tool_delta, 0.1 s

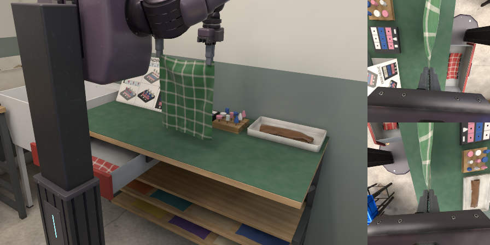R 101 211 1119, 0 100 0, 59 0 81, 2. L -96 212 1264, 0 100 0, -59 0 -81, 2. Base. Camera 1404, 1 38 92, 100 -2 0

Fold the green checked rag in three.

R500500500500500500498 L500500500500500500498 B505449500
